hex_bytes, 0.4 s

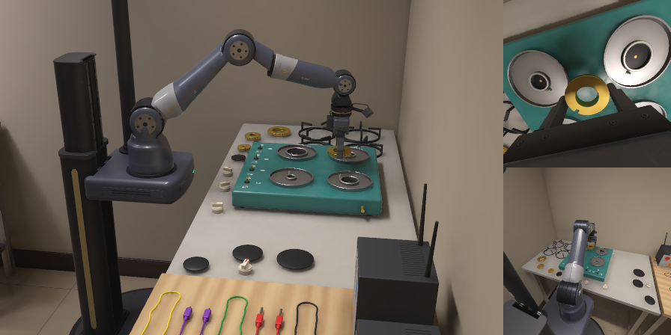R 281 684 1792, 0 100 1, -11 1 -99, 76. Base. Camera 1650, 0 38 92, 100 0 0

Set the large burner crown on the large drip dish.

A91C0D7F07F47E75DD6BD800800800
